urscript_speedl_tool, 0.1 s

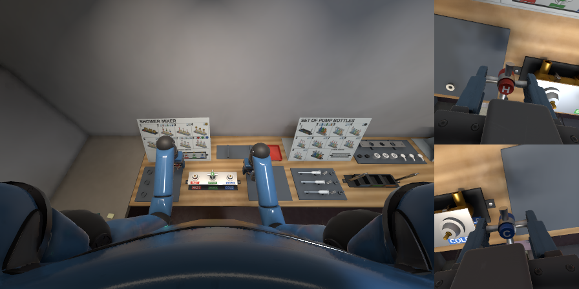R 181 755 308, -1 100 0, 100 1 0, 55. L -223 754 345, 1 100 0, 100 -1 -1, 55. Base. Head 0 57. Camera 890, 0 84 54, 100 0 0

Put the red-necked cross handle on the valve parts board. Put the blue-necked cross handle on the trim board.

speedl(in_tool([0.018, 0.108, 0.179, 0.00, 0.00, 0.00]), a=5) # right
rq_move(146) # right
speedl(in_tool([0.057, -0.105, 0.183, 0.00, 0.00, 0.00]), a=5) # left
rq_move(146) # left
set_base([0.000, 0.000, 0.00])
set_head([0.00, 0.00])
